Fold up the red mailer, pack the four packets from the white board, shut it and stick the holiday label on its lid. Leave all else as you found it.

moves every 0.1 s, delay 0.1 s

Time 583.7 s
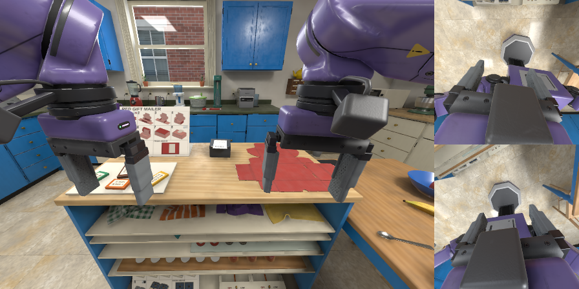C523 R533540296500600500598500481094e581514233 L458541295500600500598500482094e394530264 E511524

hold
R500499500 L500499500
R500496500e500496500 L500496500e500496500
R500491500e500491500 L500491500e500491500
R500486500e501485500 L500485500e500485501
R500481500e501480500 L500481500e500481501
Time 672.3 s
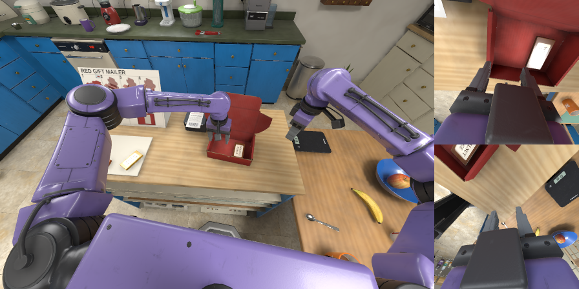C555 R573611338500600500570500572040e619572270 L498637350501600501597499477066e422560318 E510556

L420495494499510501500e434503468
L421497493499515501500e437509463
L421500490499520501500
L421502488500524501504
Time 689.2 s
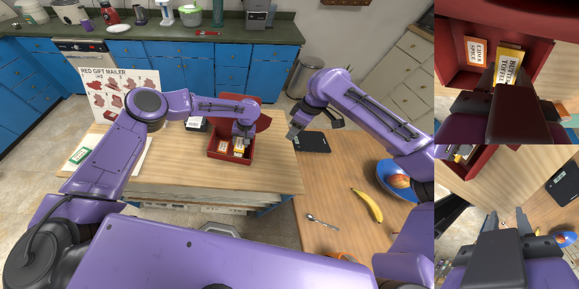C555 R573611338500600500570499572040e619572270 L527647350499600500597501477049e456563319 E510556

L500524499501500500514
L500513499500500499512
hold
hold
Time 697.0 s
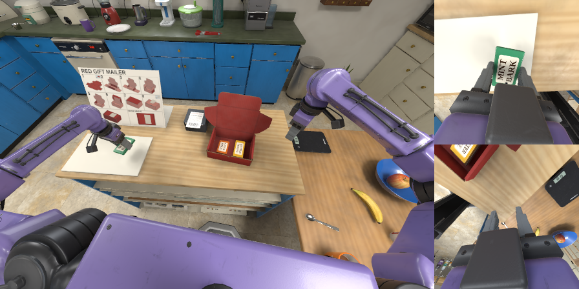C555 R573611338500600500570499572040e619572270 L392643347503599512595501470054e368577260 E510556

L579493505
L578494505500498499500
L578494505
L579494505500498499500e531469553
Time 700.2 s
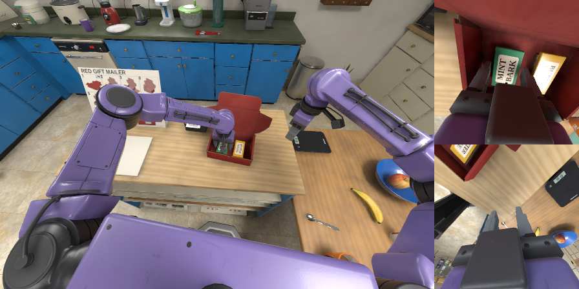C555 R573611338500600500569500572040e619572270 L507654355502599512597500477066e437557320 E510556

R478496535496481502500 L489438499498514501500
R469494550495474503500 L480443500497525503500
R466494555495472503500e443499549 L472449501495535504489e469486491
R466494556495471503500e433499547 L466454502494544504500e467494492
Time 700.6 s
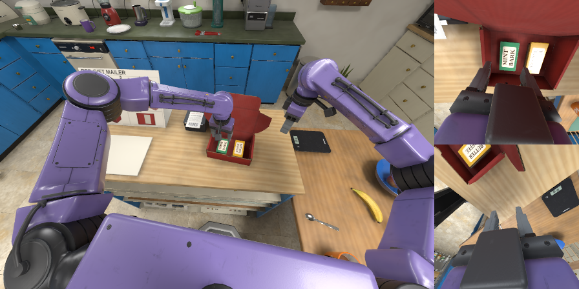C555 R567610348498600496555504583040e610572281 L504634355503599510593501462066e429551318 E510556

R469494551496473502500e427497541 L465457504493549504489e470500493
R478496534498481502500 L469462513493551504500e481504496
R489499516500490501500 L476468523493550503495e496508501
R498500504501497500500 L486475538493549502500e516513508
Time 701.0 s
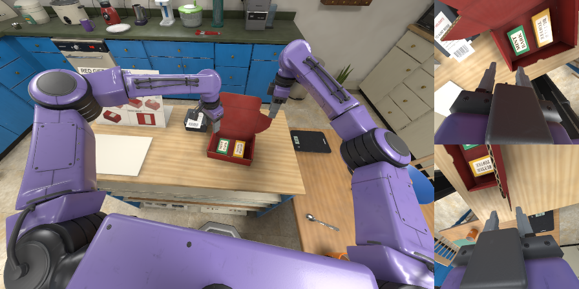C555 R556608366497599488526512596040e587570295 L493619356502600502558500419044e420550315 E510556

L496481549493547501500e534515512
L502486553494542501500e548517513
L503490550494536500500e556517510
L502492543495530500500e561517506
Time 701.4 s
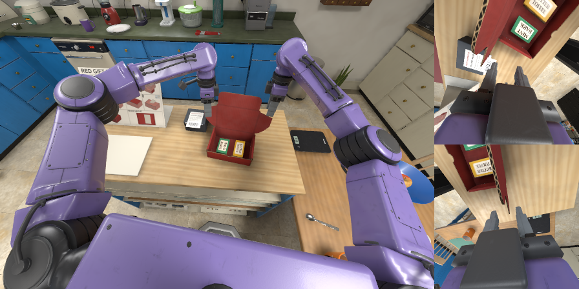C555 R556608367497599489523511597040e585570296 L489611372499600492504493400039e428554318 E510556

L501495527497520499500
hold
hold
hold
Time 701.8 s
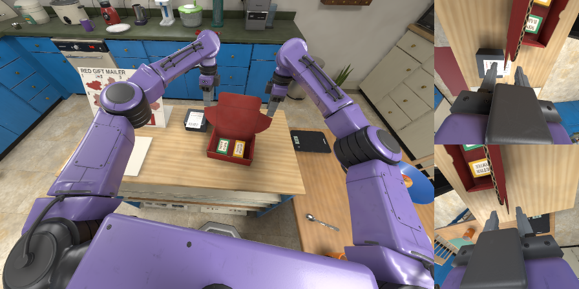C555 R556608367497599489523511597040e585570295 L489609383497599488476487404039e444559320 E510556

hold
L500500501
hold
R501506499 L500506499
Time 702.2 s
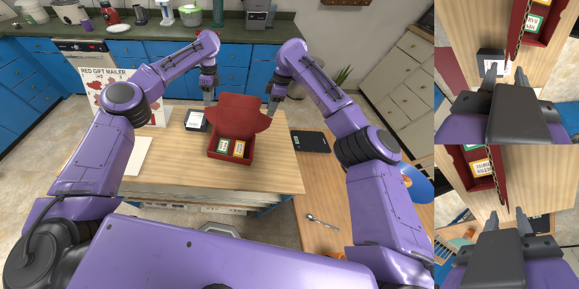C555 R556608367498599489523511597040e585570295 L490609383497599488477488404039e445559320 E510556

R500515498 L499515498
R499524498 L498524497
R498527498500500500460 L499528498500499500460
R499522499 L499523498
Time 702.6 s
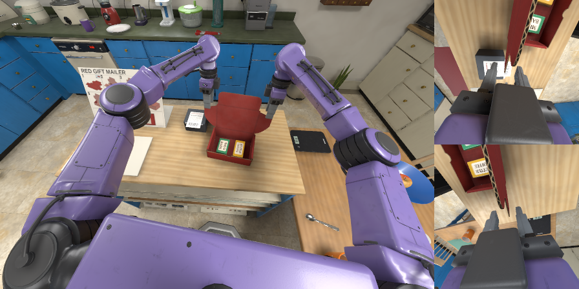C555 R556613367498599489523511597040e586573295 L489613383497599488476488404039e443560320 E510556

R499512499
hold
hold
R499503497501507499500 L499502497501493501500
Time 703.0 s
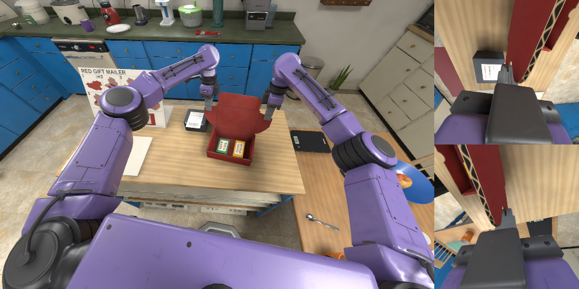C555 R555618366498599490523511597002e587575295 L489618382497599489477488403001e441562321 E510556

R497502492502518498500e514503494 L499502492503482502500
R494502486504533497500e523501490 L499501485506467502500e470489498
R491502481506545496500e527498487 L500502479507455502500e465484494
R486503478507555497500e527493486 L503502475508444501500e467480492
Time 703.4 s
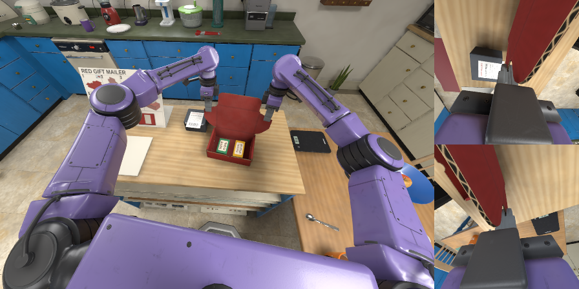C555 R555618364499600493541507591002e591576293 L489618380498600492495492400001e436560320 E510556

R482504478508563498500e524490487 L506504472508437499500e472475490
R478505480509567500500e517488490 L510505473508433497500e480474490
R476507484510568502500e511487493 L514506475508432495500e489474490
R476507489510566504500e505488497 L516506479507434493500e498476492
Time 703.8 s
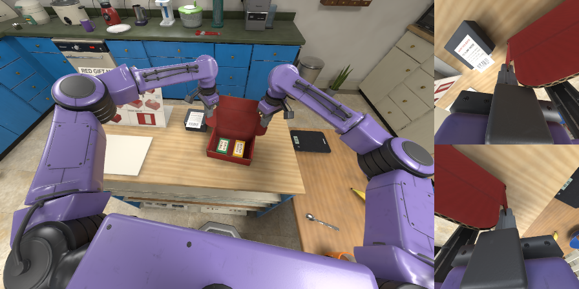C555 R549618356501600504591497541002e600572289 L490619371501600504563502422001e425552318 E510556

R477507493509561505500e500488500 L517506483506438492500e506477493
R482510492513546505500e504492497 L512509485510454491500
R488514486520526501500e513501491 L504513482518474491500
R493519480527509496500 L496518479525492492500
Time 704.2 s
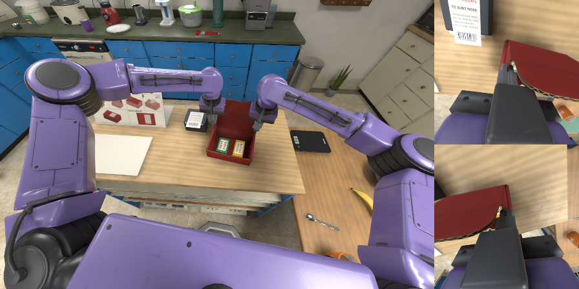C555 R541619353505598517595501468002e601568287 L496620364503598517599499486001e424543314 E510556

R495523477529501493500 L493522477528500493500e481489489
R496526478530498492500 L492525478530503494500e489498495
R498529481531497491500 L492528480531503495500e496510503
R499530484530497490500 L493529484531504496500e503522511
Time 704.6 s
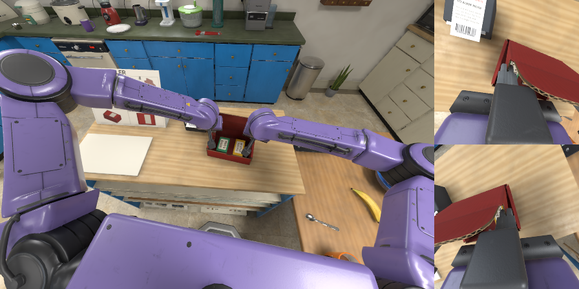C555 R539627345514582555594508465002e608573282 L494628356512583555599493489002e418539311 E510556

R500531487529497490500 L495530488530504497500e509534517
R501528490526497490500 L496527491528504497500
R501524493521497491500 L497523494523503498500
R501517495514498493500 L498516496516502499500
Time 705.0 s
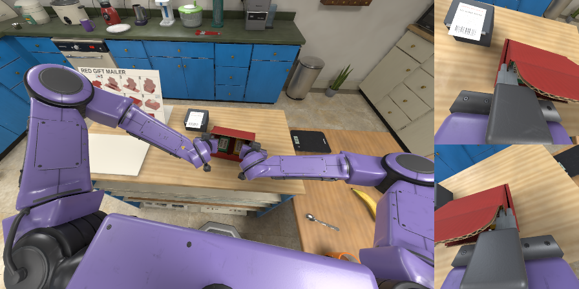C555 R538636340519559579596507472002e607580282 L493637351518560578598494482002e420548315 E510556

L499508499508501500500
R501499498497500500500 L499498499498500502500
R500491497488501503518 L499490498489500504518
R500489496487501504500 L499488497487500504500
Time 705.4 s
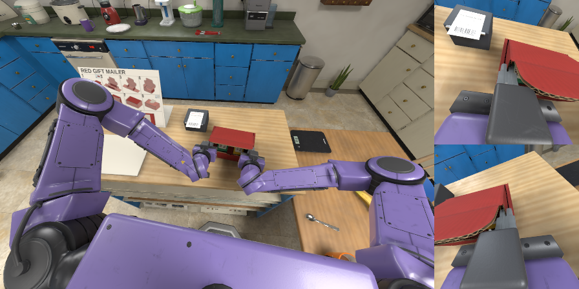C555 R538639339520548586597504475002e605584283 L492640350520549585598495480001e422555317 E510556

R500491497491500503500
R500496499496500501500 L500496499
L500499500499500500500
R503499495493499503500 L498499497495501502500
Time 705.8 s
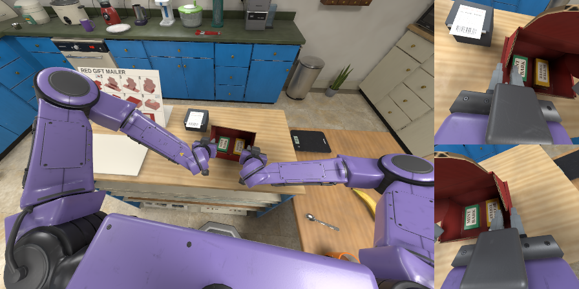C555 R538636338519558579596504474020e607579282 L492637350518559579598496480019e420548315 E510556

R508499484482496509506 L494499490487502505504
R518496478476494519500e544484455 L487498488482503508500
R526492479477493529504 L481495489480503508500
R527488486480496537500 L476493496481502507500
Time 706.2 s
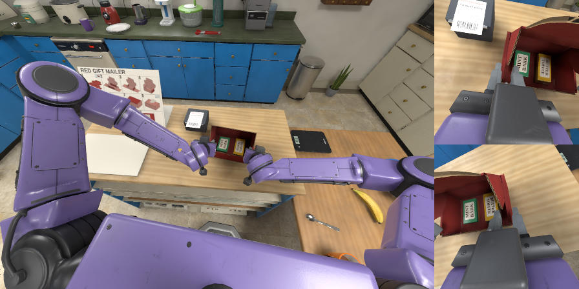C555 R542636333506575566596512477030e620575269 L489637346516571569598499478023e417541310 E510556

R520483494482498542500 L473491502482502506506
R509480500481501545500 L474487505484507507500
R499478505480503545503 L478482506486513509504
R494476508479504545500 L486476504488521511500
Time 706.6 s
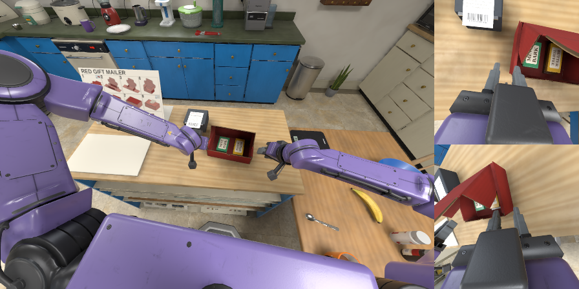C555 R548632330470582549584547473030e628573252 L481634347513583554597502474029e409535305 E510556

R492475508478504545500e502509491 L493472502489528513505e487487482
R494474508478504546500e501515495 L497469500490532514500e487495486
R495473509478504546504e499518499 L498468500490534515506e488500491
R495472510478504545500e497519503 L496469500490534515500e493501496
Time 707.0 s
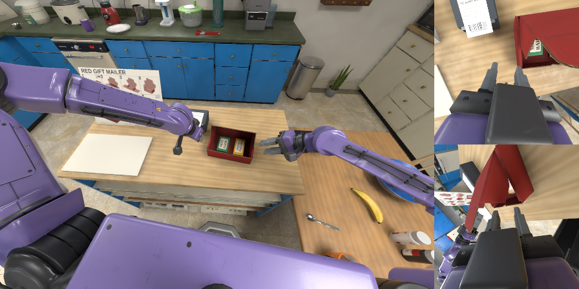C555 R545622333427562530543575450037e630576247 L477623347514592536581511442044e403530297 E510556

R495471510478504545503e496521506 L496468500490534515510e497501500
R496471510478504545500e495524507 L495469500490534515500e502500502
R498471510478504546500 L496468500490534515500e507499504
R500477509483503536500 L497475500492527512500
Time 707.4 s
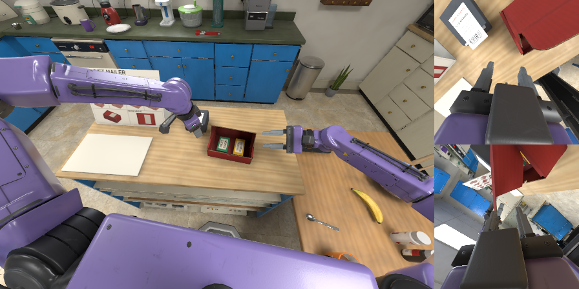C555 R544612336405522522499570428040e629583249 L476612347508598520548514413054e403530297 E510556

R501487506490502522500 L498485500495516508500
hold
hold
L499500499500500500500
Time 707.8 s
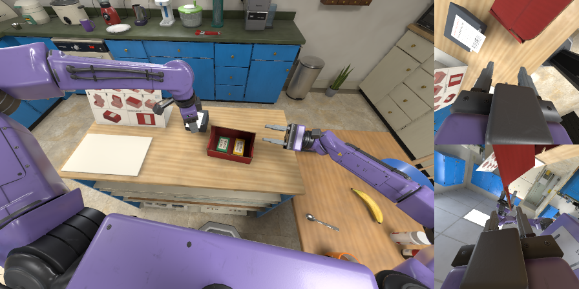C555 R544607338403500523481558421040e628586250 L475607347503599513529512405054e404530297 E510556

R499500499
hold
R498501500
R489502501502500499500
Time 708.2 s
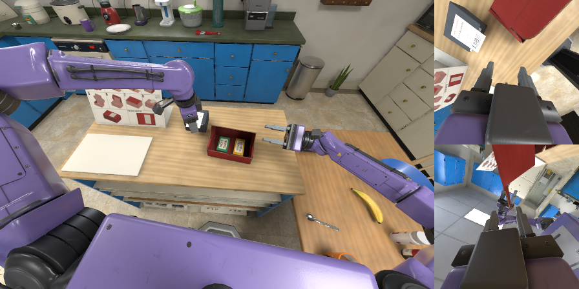C555 R544607338403500523481558421040e628587250 L475607347503599513529512405054e405530298 E510556

R480504503504500499500
R473505504506499499500
R474506504506499499460
R482504503
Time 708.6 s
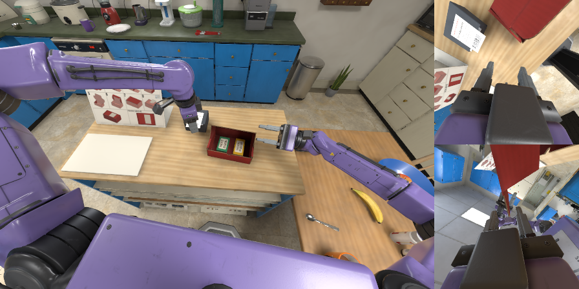C555 R537609339403500523482562423040e626588253 L475607347503599513529512405054e405530298 E510556

R492502501502500499500
hold
R500501499503500499500
R499503497511500497500
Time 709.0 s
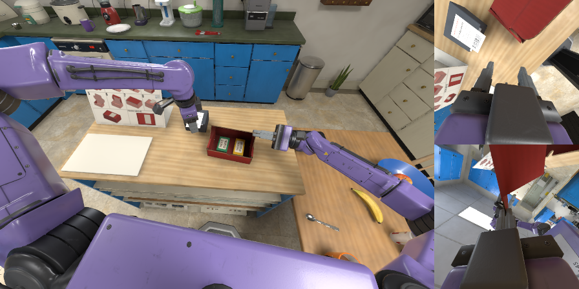C555 R534610340403500522483564425002e625589255 L475607347503599513529512405054e405530298 E510556

R499507494523500495500
R498513490538500491500
R498518489550500488500e498518489
R498522491560500486500
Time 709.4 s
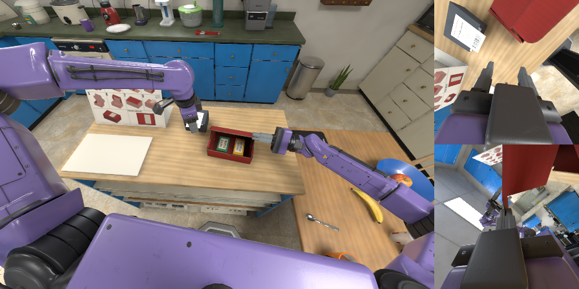C555 R533613337402500522490589456002e625593253 L475607347503599513529512405054e405530298 E510556

R498525494565500485500
R499526498568501484500
R500525501567501484500e490525495
R501522505564501485500e489525497
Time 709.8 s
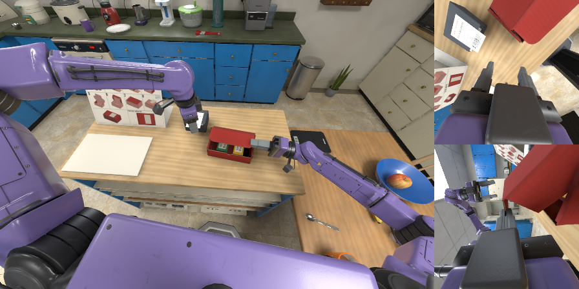C555 R533621335403500522505597524002e623599251 L475607347503599513529512405054e405530298 E510556

R502518507556500487500e488523499 L500500500
R501511506537500492500
hold
hold
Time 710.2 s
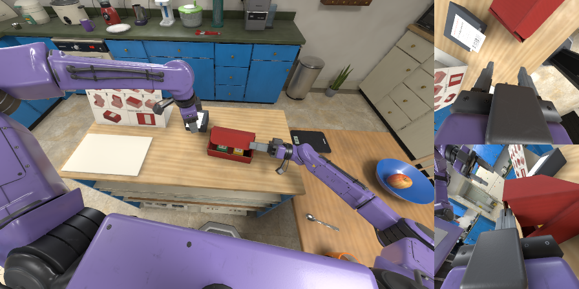C555 R534627337402500522517564575002e619607250 L475607347503599513529512405054e405530297 E510556

hold
hold
R500498499496500501500
R499493497481500504500
R499486496464500508518 L500500500
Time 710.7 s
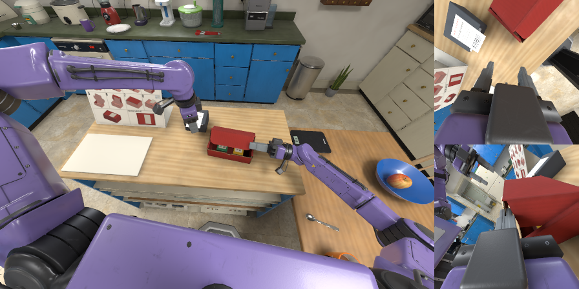C555 R533627337402500522517564575002e619607250 L475607347503599513529512405054e405530298 E510556

R499479496451500511500
R503478497448500512511
R516482497459500510500e511482494
R529491500473501504500 L505500500500502500500
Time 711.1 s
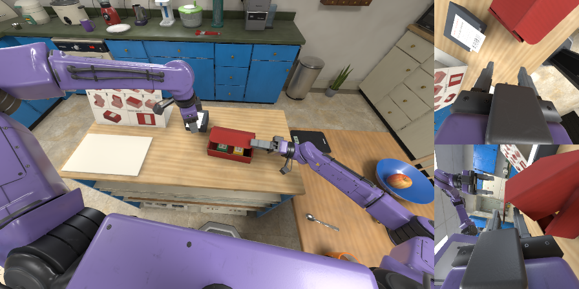C555 R534620336403500522506596526030e624598250 L475607347503599513529512405054e405530298 E510556

R535508517483501490500 L524499499499507501500
R534523537486501476495 L546498498497513502500
R532532553486501467500 L561498499496517503500e551499525
R532535558486503465500 L565499500495519502500
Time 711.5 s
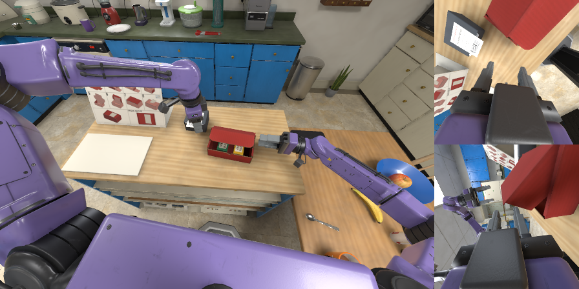C555 R544622341403514522515599505030e625594253 L482606347503599512522511403054e411529301 E510556

R529536558488503469500e475485550 L564499500495519502500
R521536555491502475500 L563498498496519501500
R508536551495501484500 L563498497496518501500
R494536546 L560501497496518501500e555517512
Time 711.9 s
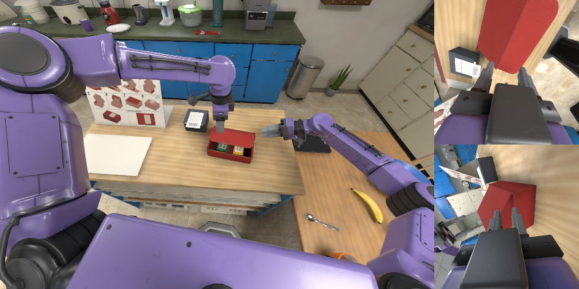C555 R554635360416551519550586490025e617588269 L505606346501600505499505400054e431531308 E510556

R476535537499501497500 L551512499497515501500e548521510
R461532526 L538520499498511501500e537523509
R454524514 L521518500499506500500e522516505
R457518505
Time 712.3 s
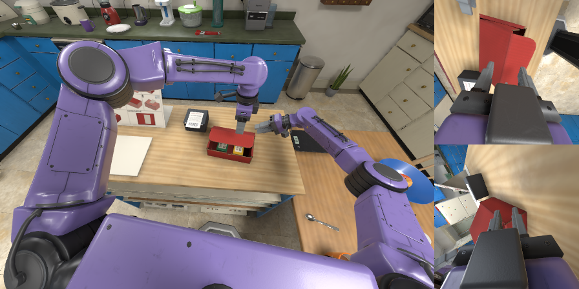C555 R548646374420557518555582487025e599592284 L523609346499600500480500402054e448537312 E510556

R471511499
hold
hold
hold
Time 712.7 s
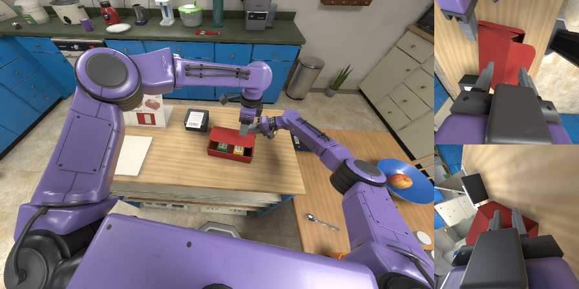C555 R537651376420557518556582487025e595594287 L526611346500600500478500402054e451539313 E510556

hold
hold
R499499500
R499499500
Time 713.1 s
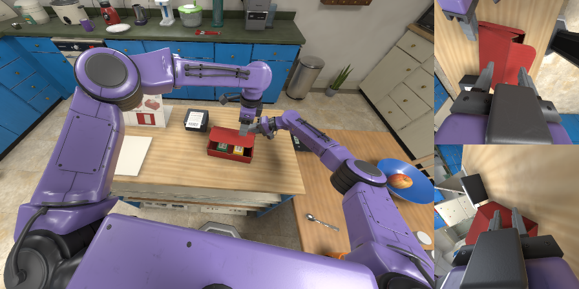C555 R537651376420557519556582487025e594594287 L526611346500600500478500402054e451539312 E510556

hold
hold
R498500496 L498510497
R496500493 L497519495
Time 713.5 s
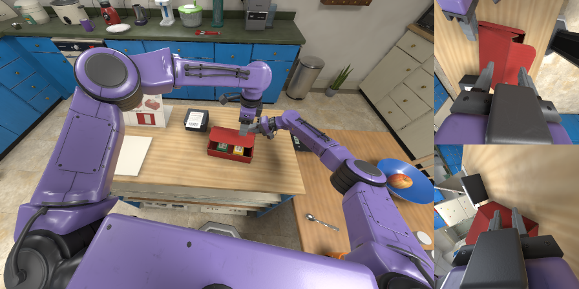C555 R537651376420557519556582487025e594594287 L526611346500600500478500402054e451539313 E510556

R496500492 L496526493
R497499493 L497524493
L498519494
L499514496
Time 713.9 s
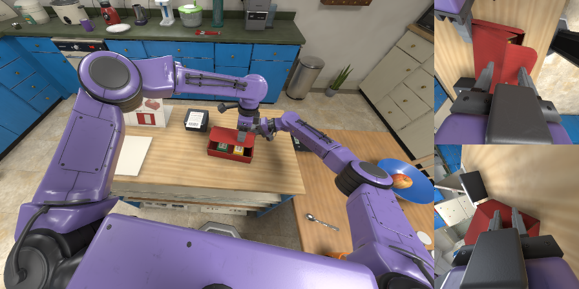C555 R536651373420557519556582487025e597594285 L525620344500600500478500402054e450540314 E510556

L500515500502500500500
L501520504504500500500e502509504
L502522508507500499500
L502521510509500498500
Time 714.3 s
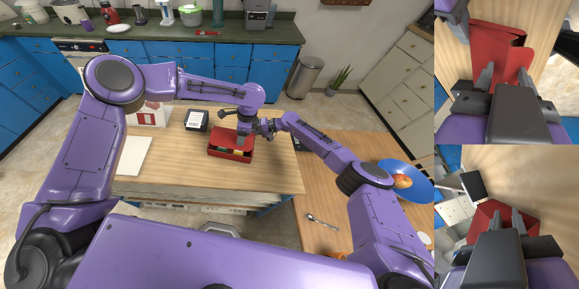C555 R536651373420557519556582487025e598594285 L525627344500600504478504402055e451544315 E510556

L502519509509500498500
L502517508508500498500
L501515506506500499500
L501513505505500499500
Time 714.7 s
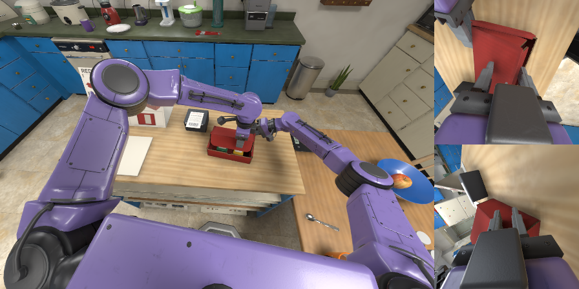C555 R536651373420557519556582487025e597594285 L525632347502599512478512403055e451544315 E510556

L500512502508500498500
R500501500500500500500 L499512500511500497500
L499513497515500497500
L498513496516500497500e507486492
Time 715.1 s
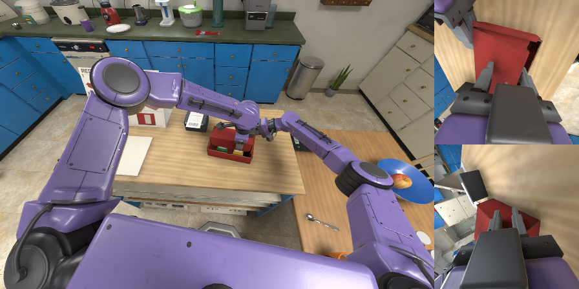C555 R536651373420557518556582488025e597594285 L525636347505597522478523405055e452543315 E510556

L499509496512500498500
R500500500
hold
L499501500500500500500
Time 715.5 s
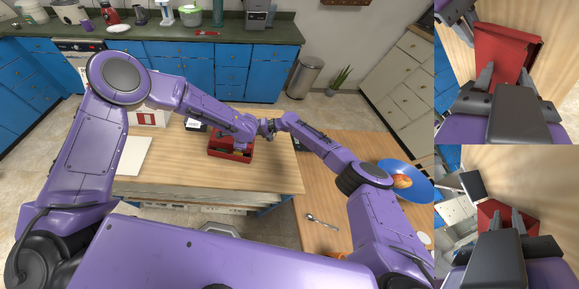C555 R536651373420557518556582487025e597594285 L525639346507593535479536409056e454539312 E510556

hold
hold
L498500494494501501500
L497500488489501503509
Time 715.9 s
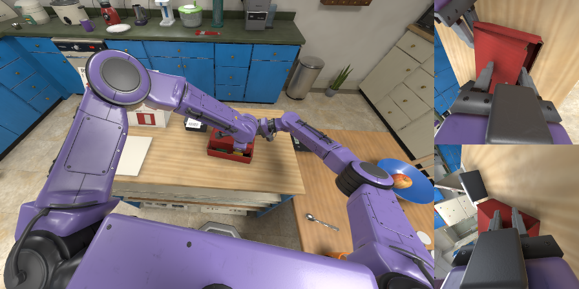C555 R536651373420557519556582487025e597594285 L525639346508593535479536409056e454539312 E510556

L496501483487501503500
L496505482489500503518
L497510486493500502500
L498515491496500501500
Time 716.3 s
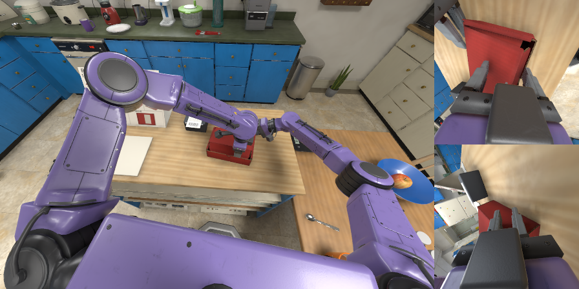C555 R536651373420557519556582487025e598594285 L524639340505597523477523405075e452541313 E510556

L499519496
L499519498e503513505
L500517499
L500511501
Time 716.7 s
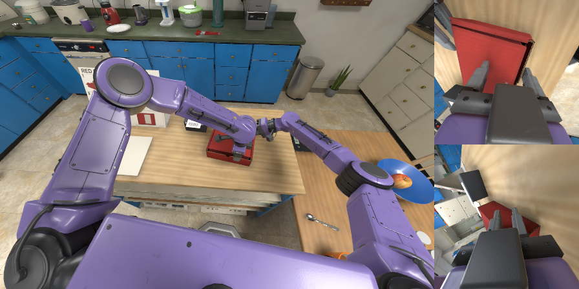C555 R536651373420557519556582487025e598594285 L523646339505598521477521405074e453544315 E510556

R500500498 L501505505
R500500497500501500500 L502501508500500500476
R501501497 L502501509
hold
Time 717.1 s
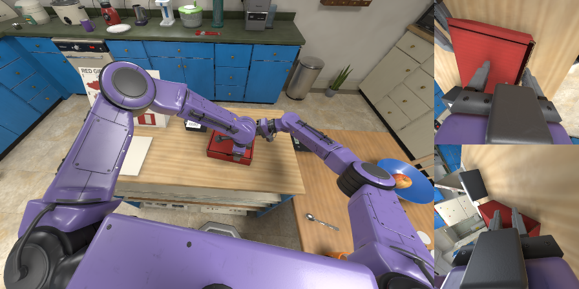C555 R536651373420557519556582487025e599594285 L524646341505598521477522405053e453545316 E510556

hold
R502499501 L499502503
R511492506 L499496500
R522482510 L497488497500499500512
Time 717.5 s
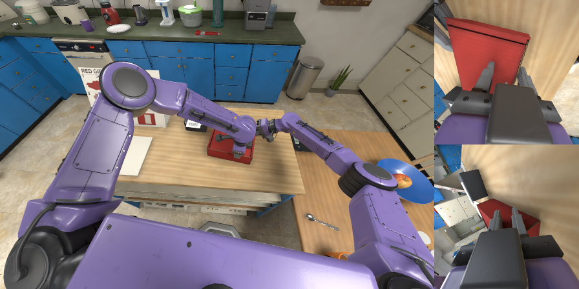C555 R537650373420557519556582487025e599594285 L524646341505598521477521405050e453545315 E510556

R532470508 L494473497503499500500
R537463499500500499500e521484491 L489461502507499499500e484470489
R535460491500500496500 L477463510516498499500e482464484
R528464487498500492500 L465473519525496498493e484462480
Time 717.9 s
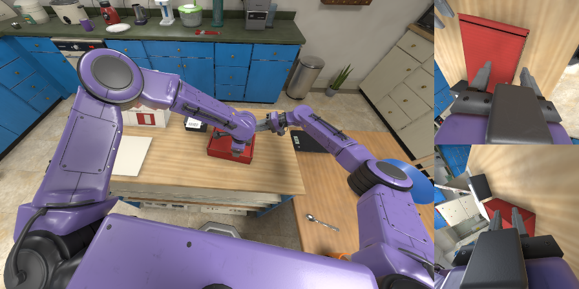C555 R547641374421558519556582487025e602590283 L521636340505597526478526406065e450539312 E510556

R513472488496500484500 L453486527533495497500e491464478
R500480488494500475500 L446493532537495496489e496473482
R490486487493500468500 L442496533539495496500e498487491
R486488486492500465505 L442495532540494495493e499502502
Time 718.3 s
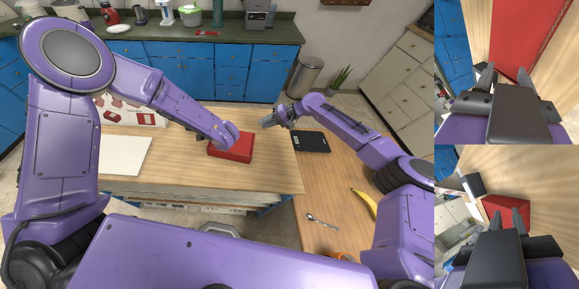C555 R551631369439578516576563482025e609575281 L502631352505575566486566426052e445526305 E510556

R485488486492500464500 L443493531541494495500e500515511
R486487486492500463508 L444492529541494495494e502526518
R487486486492501462500 L445493528541495495500e501537523
R487486487492501464500 L447496526539495495491e498546526
